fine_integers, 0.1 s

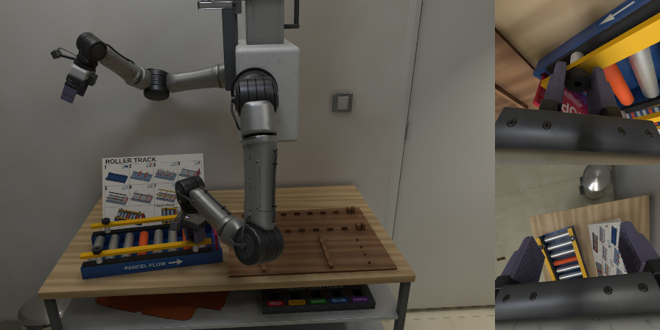R 635 -90 540, 50 0 -87, 0 -100 0, 94. L 244 131 104, -1 0 -100, 80 -60 0, 29. Base. Camera 95 1270 810, -2 -93 -37, -100 4 -3
63475,-9044,53951,-30342,52,-8079,9400,24352,13125,10410,28090,14054,-117,2891,0,0,0

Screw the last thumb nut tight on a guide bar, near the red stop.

63504,-9011,53966,-30339,54,-8089,9400,24387,13150,10404,28138,13971,-85,2272,-10,-3,0
